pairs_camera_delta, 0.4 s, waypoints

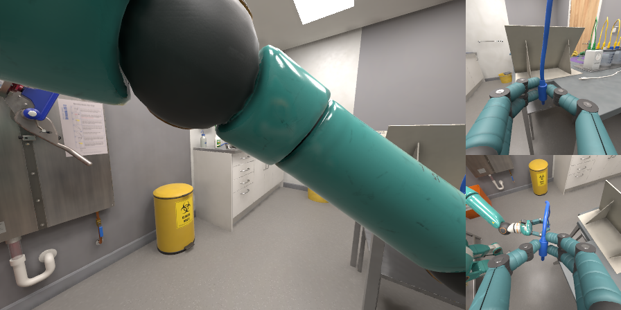R 499 -166 97, -42 63 66, 80 -8 59, 6, tips 0 -12 144, 12 11 146, -12 12 146. L 410 83 284, 80 -5 59, 59 20 -78, 7, tips 0 12 144, 12 -12 146, -12 -13 146. Base. Camera 241, 0 -99 -14

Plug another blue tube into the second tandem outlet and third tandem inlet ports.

R: position x=-1 y=+0 z=+1 rotation rx=-0.1 ry=+0.0 rz=+0.0 grip=-6 thumb thumb_x=+0 thumb_y=+25 thumb_z=-14 index index_x=+0 index_y=-20 index_z=-10 middle middle_x=+0 middle_y=-22 middle_z=-10 | L: position x=+0 y=+0 z=+1 rotation rx=-0.1 ry=+0.0 rz=+0.0 grip=-7 thumb thumb_x=+0 thumb_y=-26 thumb_z=-15 index index_x=+0 index_y=+21 index_z=-10 middle middle_x=+0 middle_y=+21 middle_z=-10 | base forward=-4 left=+0 turn_left=+0.0
